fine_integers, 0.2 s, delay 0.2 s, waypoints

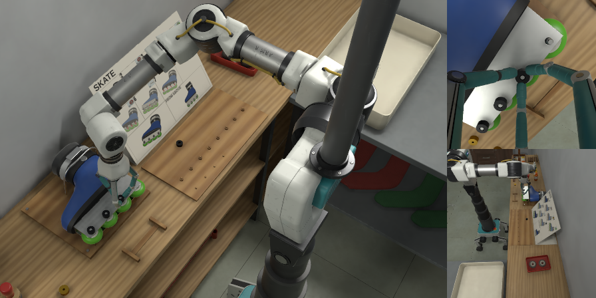R 499 90 92, 0 0 -100, -100 -9 0, 15, tips 0 -14 198, 15 4 199, -11 7 199. Base. Camera -178 689 1487, 30 -52 -80, -84 -55 4
49868,8952,9192,-23146,21223,-28,1512,0,-1351,19804,1458,448,19933,-1136,654,19866,0,0,0

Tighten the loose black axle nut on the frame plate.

49780,8875,9120,-22604,21803,-2,54,0,52,19308,-1138,0,18985,519,-691,19064,-1,-56,0
